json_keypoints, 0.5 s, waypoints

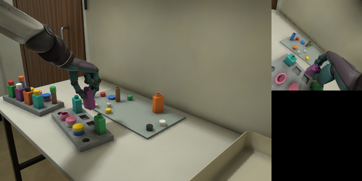R 489 39 126, 11 -8 -99, 99 -5 11, 19, tips 15 29 124, 23 63 126, 6 63 125, -10 42 56, -22 42 51. Base. Camera 32 -572 430, 70 61 -37, 66 -75 1
{"arm": {"points": [475.8, 49.1, 245.0, 469.6, 40.4, 123.9, 508.3, 38.4, 128.4], "thumb": [15.3, 29.0, 123.9], "index": [23.4, 62.8, 125.8], "middle": [5.9, 63.1, 124.9], "ring": [-9.9, 42.3, 56.2], "little": [-21.7, 41.6, 51.3]}, "base": [0.0, 0.0, 0.000]}

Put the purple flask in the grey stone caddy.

{"arm": {"points": [463.3, 34.4, 203.1, 466.4, 23.9, 83.0, 489.9, 18.1, 86.6], "thumb": [16.2, 45.3, 119.1], "index": [22.7, 53.4, 122.3], "middle": [5.6, 55.1, 121.8], "ring": [-10.0, 42.5, 55.9], "little": [-21.1, 40.7, 51.9]}, "base": [0.0, 0.2, 0.000]}
